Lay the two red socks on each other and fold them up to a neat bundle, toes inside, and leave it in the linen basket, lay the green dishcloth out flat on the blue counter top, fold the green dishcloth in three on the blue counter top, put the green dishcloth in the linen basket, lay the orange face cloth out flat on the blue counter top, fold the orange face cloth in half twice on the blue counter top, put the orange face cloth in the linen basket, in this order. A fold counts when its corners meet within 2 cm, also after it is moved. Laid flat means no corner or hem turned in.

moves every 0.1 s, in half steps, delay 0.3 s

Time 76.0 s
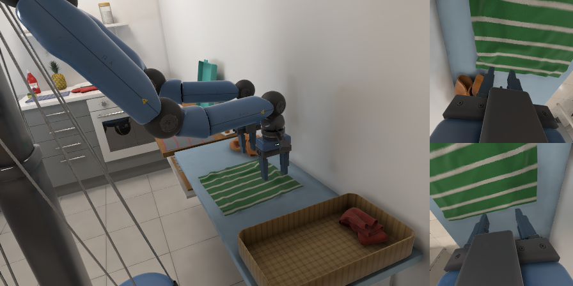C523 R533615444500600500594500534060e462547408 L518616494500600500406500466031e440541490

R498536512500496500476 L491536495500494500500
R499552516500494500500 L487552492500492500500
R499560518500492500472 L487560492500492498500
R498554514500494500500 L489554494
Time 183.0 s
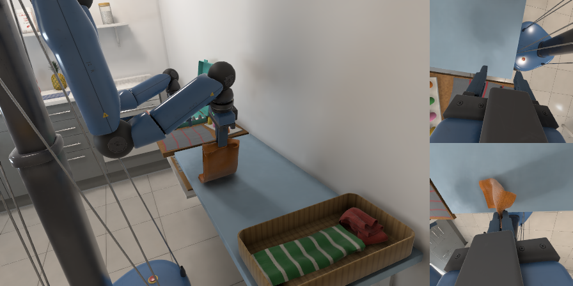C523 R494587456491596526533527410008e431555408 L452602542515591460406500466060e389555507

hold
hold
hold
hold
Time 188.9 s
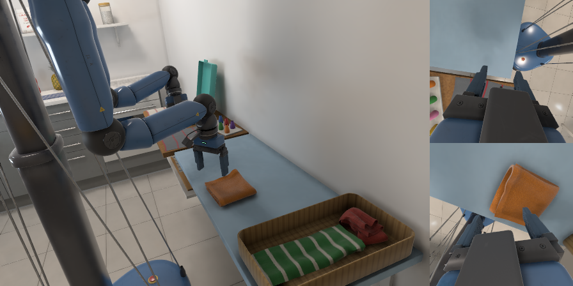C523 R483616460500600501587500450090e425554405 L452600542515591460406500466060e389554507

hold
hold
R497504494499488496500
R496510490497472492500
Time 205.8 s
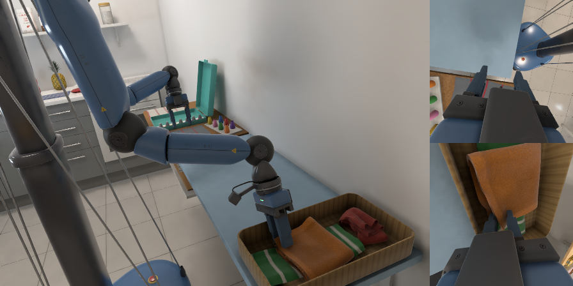C523 R527626382514594468538465415039e441552404 L452600542515591460406500466060e389554507

R495500507515500508500
R499496504496500499500
R498494502478500491491
R500492500471500486500
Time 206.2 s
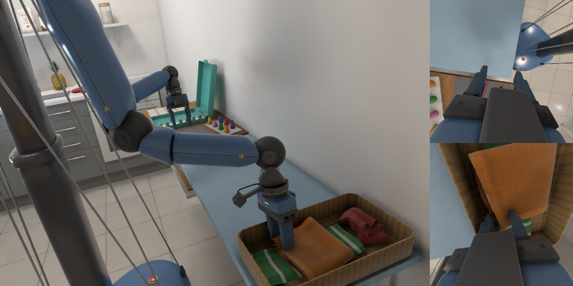C523 R526627383507599484540483410039e444552403 L452600542515591460406500466060e389554507

R502490498469500487481
R501492494471500486500
R503498491474500488472
R505500491478500489500
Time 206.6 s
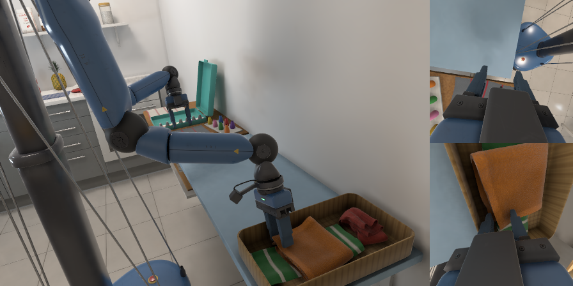C523 R526625383515593466538463415039e440552405 L452600542515591460406500466060e389554507

R505500491487500494494
R505500491500500500494
R505500491511500504500
R503502491513500506500
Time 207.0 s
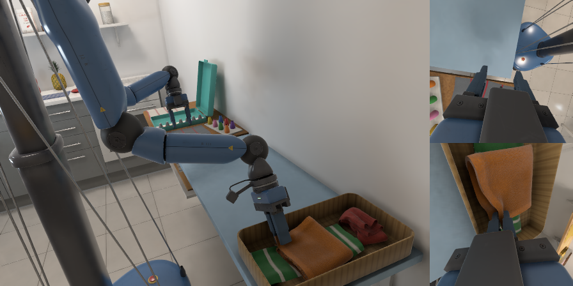C523 R527625381522585452535447423008e437553406 L452600542515591460406500466060e389554507

R503502493513500504500
R501500496509500503500
R500500498502500502500
R500500500
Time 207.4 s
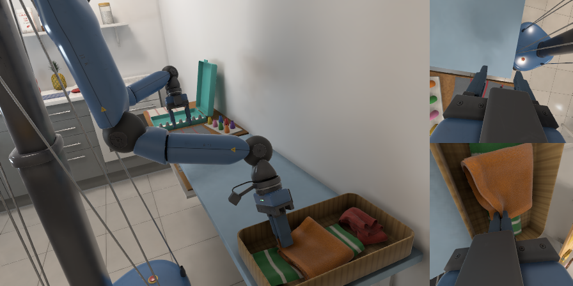C523 R528625380519589459536455418007e439553405 L452600542515591460406500466060e389554507

hold
hold
R498500500500500500508
R498500502
R499498504
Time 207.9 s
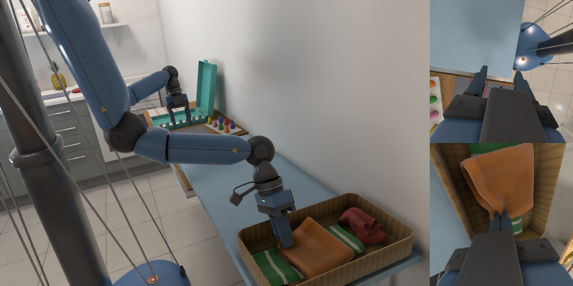C523 R528625379518590460537456418007e440552405 L452600542515591460406500466060e389554507

R499494504
R497490505
R499488504
R499490504
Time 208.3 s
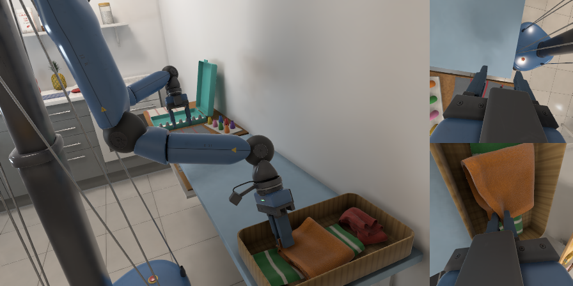C523 R527625380518590460537456418015e439553405 L452600542515591460406500466060e389554507

R499490504500500500493
R500494502500500500493
R500500500500500500493
R500502498
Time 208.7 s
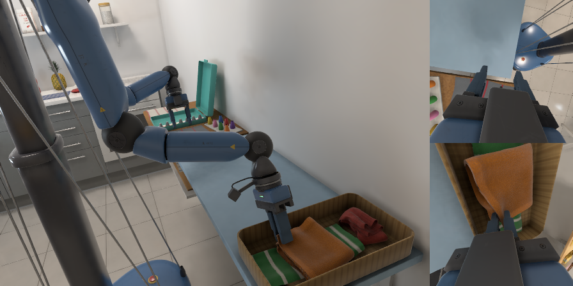C523 R527622381518590460537456418015e438553405 L452600542515591460406500466060e389554507

hold
hold
hold
hold
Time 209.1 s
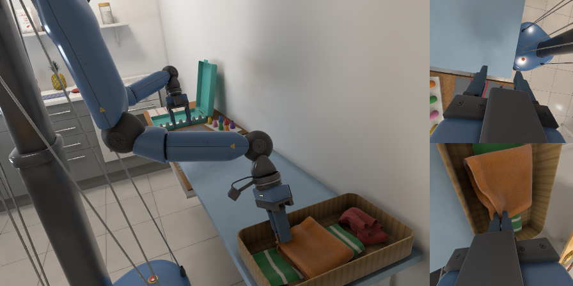C523 R527623381518590460537456418008e438553405 L452600542515591460406500466060e389554507

R500500500502500502504
R498500502505500503518
R499500504507500503500
R497500507509500505505
R497498507515500506500
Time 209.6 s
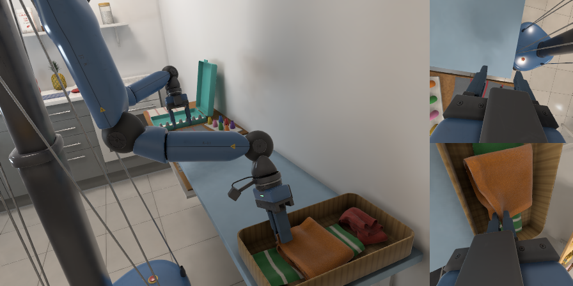C523 R527623381517591462537458417025e439553405 L452600542515591460406500466060e389554507

R497496507520500509506
R495496507522500511500
R497496507522500511504
R499496506520500509500
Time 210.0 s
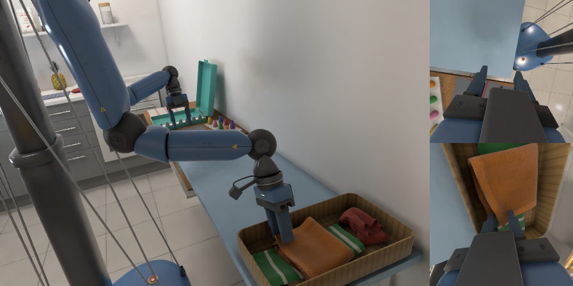C523 R526622382513595471539469413036e440552404 L452600542515591460406500466060e389554507

R497496505517500507500
R496498503
hold
hold
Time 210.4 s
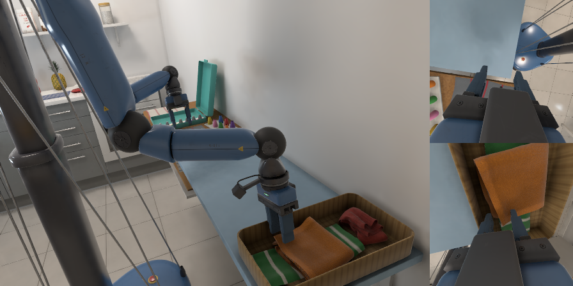C523 R526622384506599486541485410040e444552403 L452600542515591460406500466060e389554507

hold
R500504500500498500500
R502508498500496500497
R502508498500496500500
R502508498500496500500
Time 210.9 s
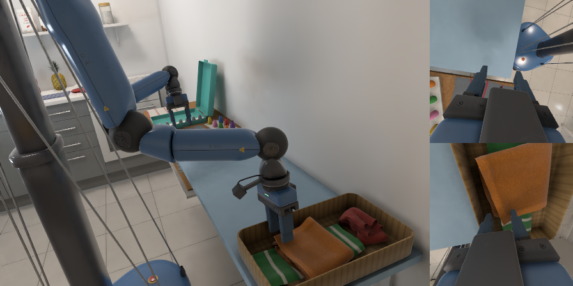C523 R526622384506599487541486410040e444552403 L452600542515591460406500466060e389554507

R500506498
hold
hold
hold
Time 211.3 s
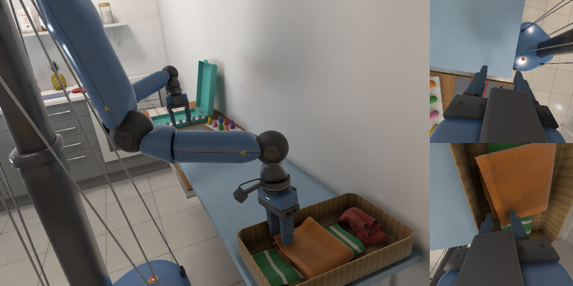C523 R526624383506599488544486411037e445551402 L452600542515591460406500466060e389554507

R500500500500500500497
R500500498
hold
R502500498500500500486
R501500496
R501500496
hold
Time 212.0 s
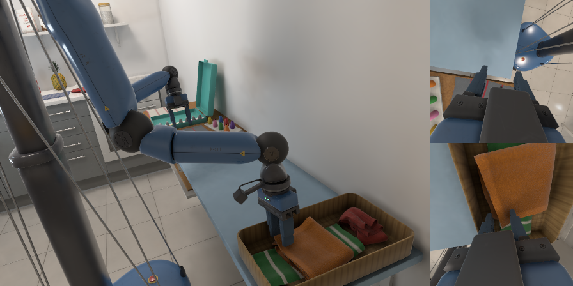C523 R526624383506599488544486411028e445551402 L452600542515591460406500466060e389554507

hold
R500500500500500500497
hold
R500498498
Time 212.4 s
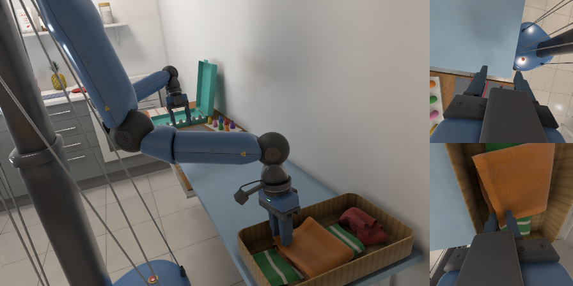C523 R526624383506599488544486411023e445551402 L452600542515591460406500466060e389554507

hold
R500500500
hold
hold
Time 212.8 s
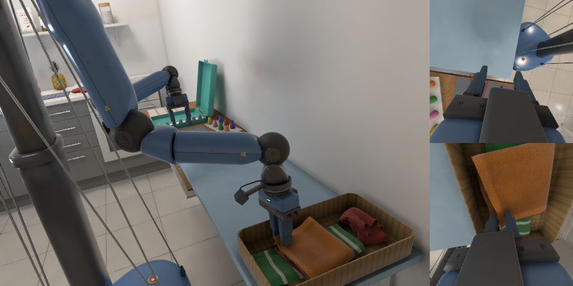C523 R526624382506599488544486411020e445551402 L452600542515591460406500466060e389554507

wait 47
R500500500500500500493
R500500498
hold
hold
R500498500
hold
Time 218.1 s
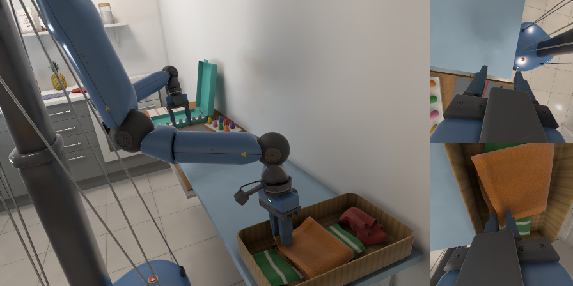C523 R526624382506599488544486411013e445551402 L452600542515591460406500466060e389554507

R500500500500500500496
hold
R500498498500500500497
hold
R500500500500500500495
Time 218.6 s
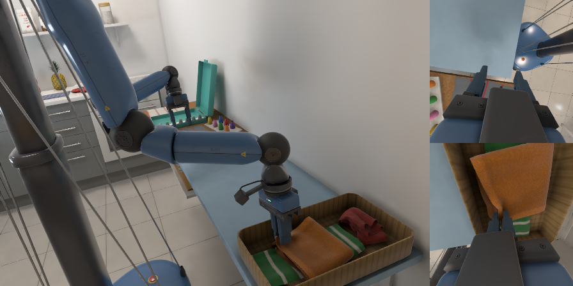C523 R526624382506599488544486411011e445551402 L452600542515591460406500466060e389554507

R500500500500500500495
hold
hold
hold
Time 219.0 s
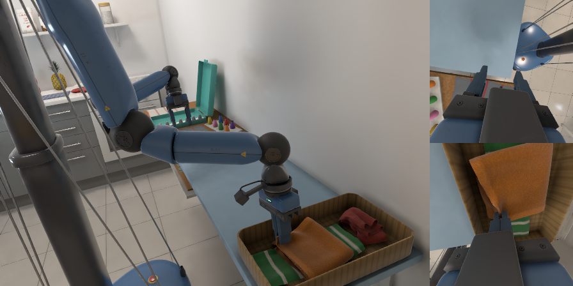C523 R527624382506599488544486411004e445551402 L452600542515591460406500466060e389554507

R498500500500500500490
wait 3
R502494500
R504486497502500502500
R505474495506500501500
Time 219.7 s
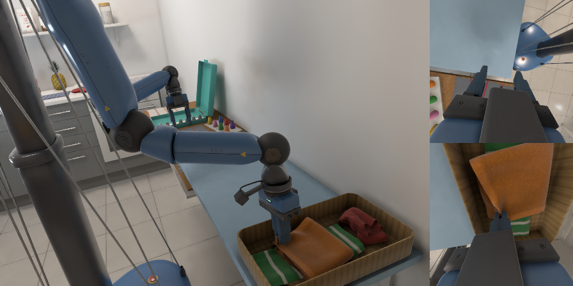C523 R526624382506599488544486411004e445551402 L452600542515591460406500466060e389554507

R509466492507500503500
R511460492507500503500
R513454492509500503500
R514450490509498503500
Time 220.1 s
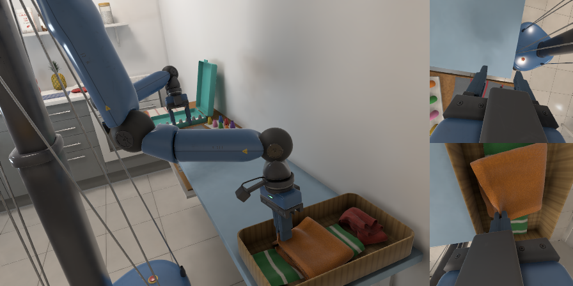C523 R528619381505599491544490411004e447551401 L452600542515591460406500466060e389554507

R518444487508498501500
R522440488508498499500
R520440489508496499500
R520438489505496495500
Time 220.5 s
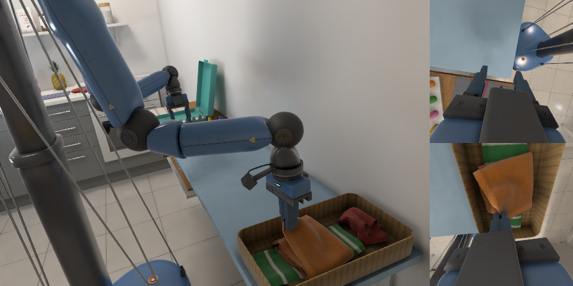C523 R531608379504600497545495411004e451550399 L452600542515591460406500466060e389554507

R517436491503496491500
R515432495500496488500
R512430500499498482500
R510428500497498480500
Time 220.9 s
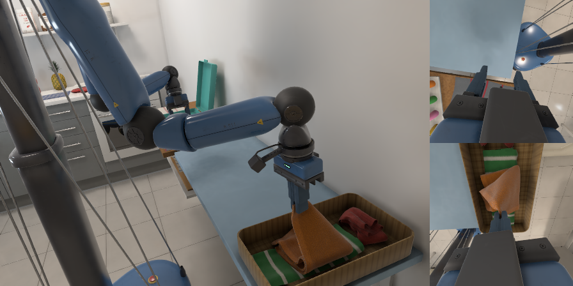C523 R536594376508600501547497412004e455548397 L452600542515591460406500466060e389554507

R510426500496498478500
R512426502496498478500
R512428502496498478500
R511428502496498478500
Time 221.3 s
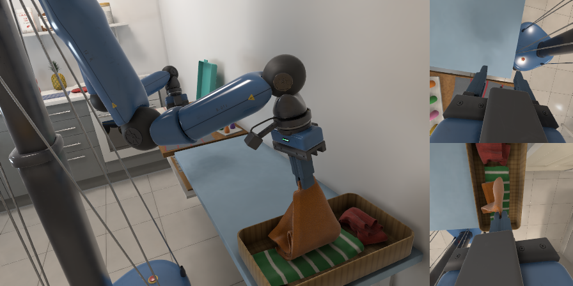C523 R538578376523597499548488413004e453549397 L452600542515591460406500466060e389554507

R506428501494498477500
R502428502494498475500
R501426504496496474500
R499426504496496474500
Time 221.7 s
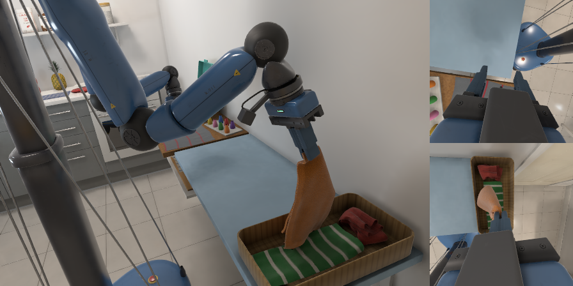C523 R540561377539592496546477414004e452549397 L452600542515591460406500466060e389554507

R499426504496498474500
R499426504496498474500
R499428504496498474500
R499430504498500476500
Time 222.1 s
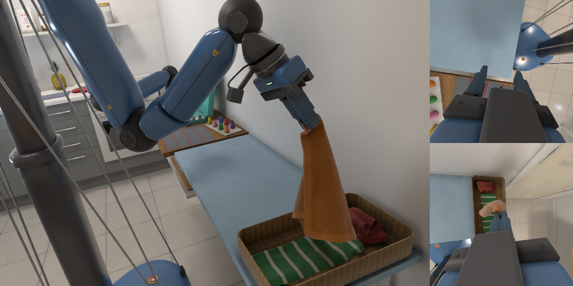C523 R540545378556583495542466416004e450550398 L452600542515591460406500466060e389554507

R499436504500500478500
R500452502499500482500
R500470502500500488500
R500484500
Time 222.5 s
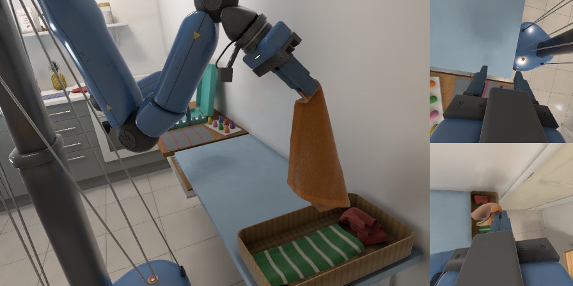C523 R540530379570571494536458417004e450550397 L452600542515591460406500466060e389554507

hold
R500500500
hold
hold
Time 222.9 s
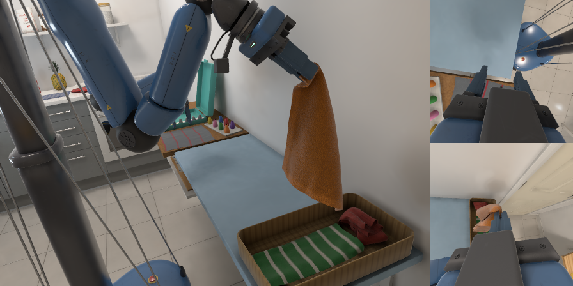C523 R540525379574567495534456417004e450550397 L452600542515591460406500466060e389554507

R500500500498502498500
hold
R498498500
R498498500500500500500
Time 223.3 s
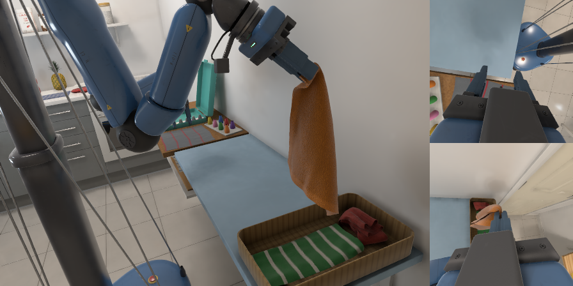C523 R540526379574567494533455417004e450550397 L452600542515591460406500466060e389554507

hold
hold
hold
hold
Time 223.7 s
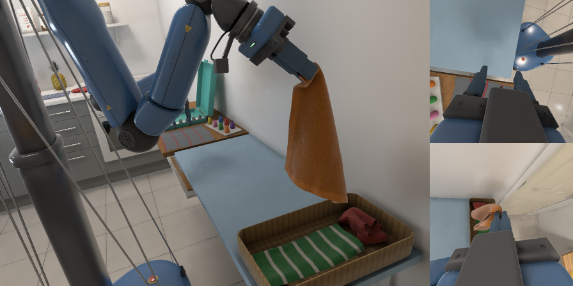C523 R540525379574567494533455417004e450550397 L452600542515591460406500466060e389554507

R498500514502500500500 L505496493498496500500
R495502533504498501500 L512494486496492499507
R489502559507496503500 L522490476493486497500
R487504579511496504500 L531484468489480496512
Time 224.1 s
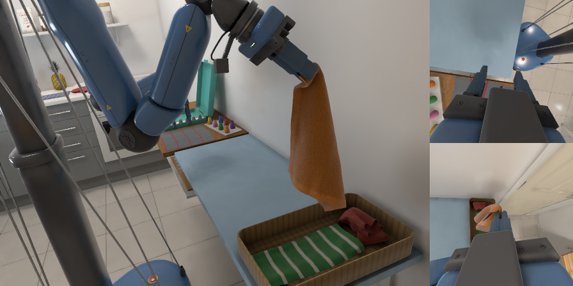C523 R540526380574567494533456417004e450550398 L452600541515590460406500465060e389554507

R485504592513496506500 L535482464489476496500
R483504596513494506500 L536482462489476494515
R484506598513494506500 L538482461489476494500
R485508596513494504500 L538482461489476494500
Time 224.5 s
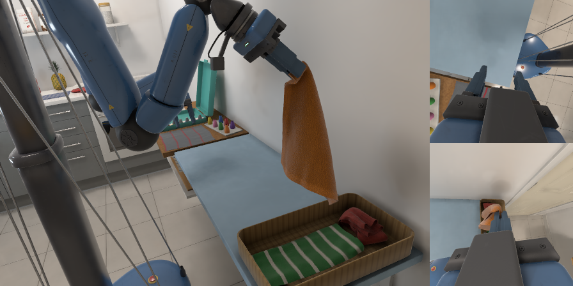C523 R537527396572570501537463415004e449551402 L459597535523587457412500452072e387554506

R485512594511494506500 L538484461490478491500
R485516592509494507500 L536490460492480491500
R486520587507496507500 L534494460493484493500
R486524585506496509500 L533496464493486493503
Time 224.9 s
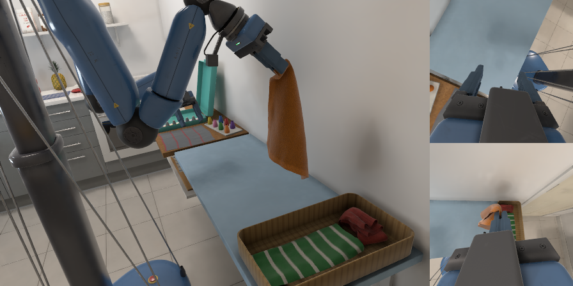C523 R533529418568572510542472414004e447551407 L467593526535582456422500437077e384554503

R486526585506496509500 L533500464493486493500
R488528585506498509500 L532500462493486493500
R488528585506498509500 L532500462493486493500
R487526583506496509500 L533498464492486491500
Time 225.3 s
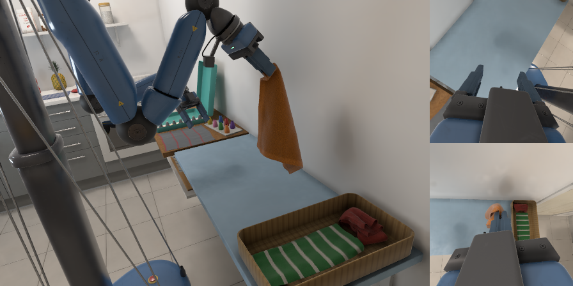C523 R530534437564576515546478414004e445551412 L475593518545578456430500428080e381553502

R487524579506496509500 L531498465494486491500
R486522573505498507500 L529500467495488493500
R489518555503498506500 L522500474495490495500
R494512535503498504500 L514498484497494496500
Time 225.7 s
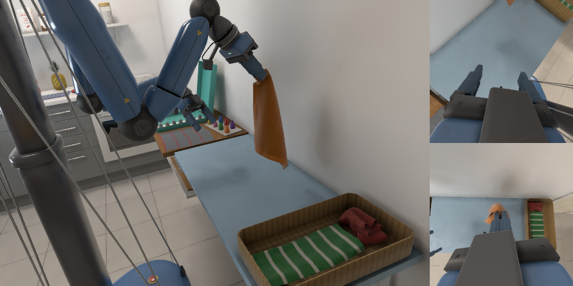C523 R527540456558579518548485414004e445551417 L482593510554573458439500421080e378553502

R499504518
L502500498
hold
hold
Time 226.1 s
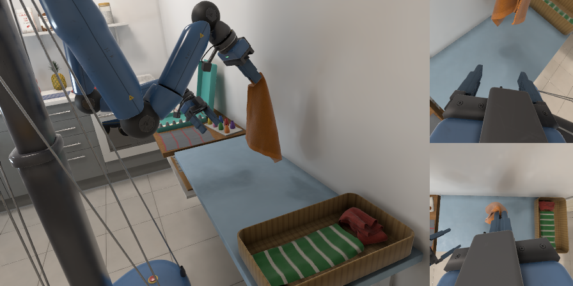C523 R526543464556581520549487414004e445550419 L486593506558571459442500418080e377553502

hold
hold
R498500500502500502500
hold
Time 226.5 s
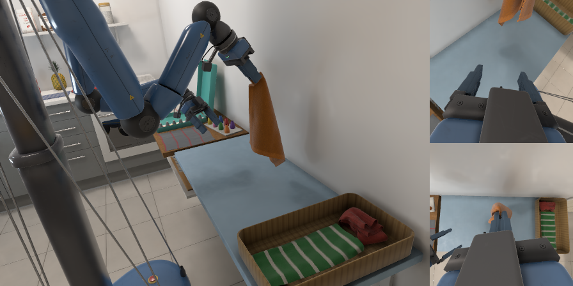C523 R526543464556581520549487414004e445550419 L486593505558571459442500418080e377553502

L500498502
hold
hold
hold
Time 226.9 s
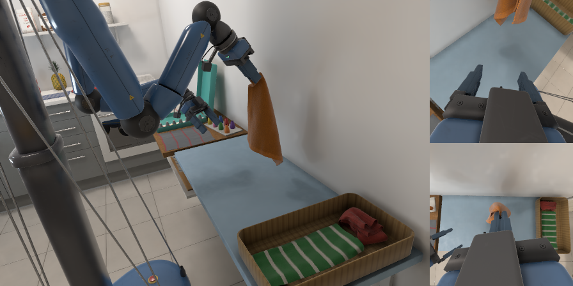C523 R526543464555581520549488414004e445550419 L486593506558571459442500418080e377553502

hold
hold
hold
hold
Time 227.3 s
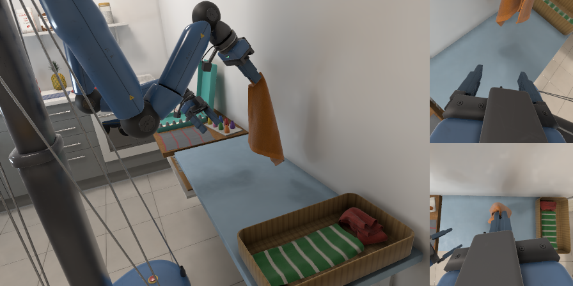C523 R526543464555581520549488414004e445550419 L486593506558571459442500418080e377553502

hold
hold
hold
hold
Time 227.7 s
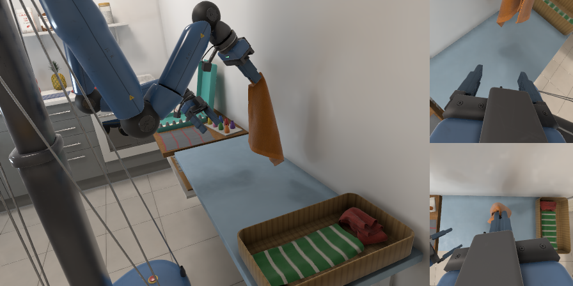C523 R526543464555581520549488414004e445550419 L486593506558571459442500418080e377553502

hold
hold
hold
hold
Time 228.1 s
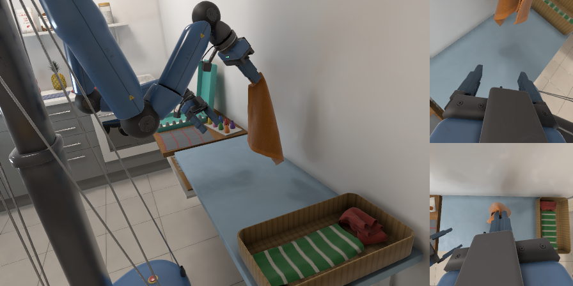C523 R526543464555581520549488414004e445550419 L486593506558571459442500418080e377553502

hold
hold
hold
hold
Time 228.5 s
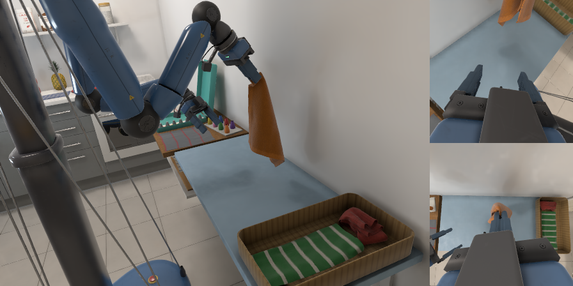C523 R526543464555581520549488414004e445550419 L486593506558571459442500418080e377553502

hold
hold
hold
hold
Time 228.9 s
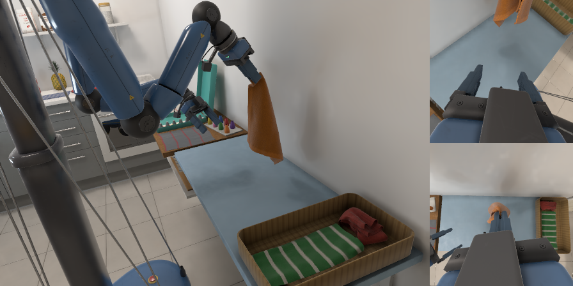C523 R526543464555581520549488414004e445550419 L486593506558571459442500418080e377553502

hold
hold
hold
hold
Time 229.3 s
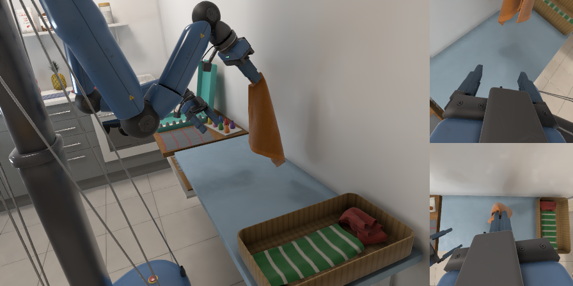C523 R526543464555581520549488414004e445550419 L486593506558571459442500418080e377553502

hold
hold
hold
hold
